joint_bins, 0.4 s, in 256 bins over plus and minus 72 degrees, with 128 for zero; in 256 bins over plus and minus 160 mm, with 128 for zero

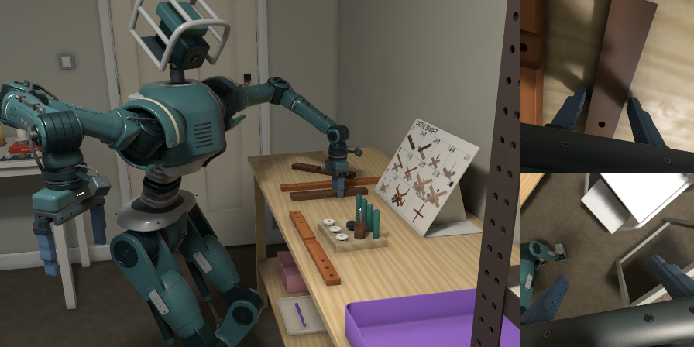R joints 44 123 -53 84 113 -88 -32, 196 -670 275, 0 0 -100, 0 -100 0, 110. L joints 95 78 -121 99 86 -64 52, 392 445 19, 1 0 -100, 50 -87 0, 56. Torso joints 368. Base. Camera 781 -1296 659, -35 89 -31, 93 36 -3

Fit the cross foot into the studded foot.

128 128 128 128 128 128 128 255 127 128 128 128 128 129 128 36 128 128 128 128
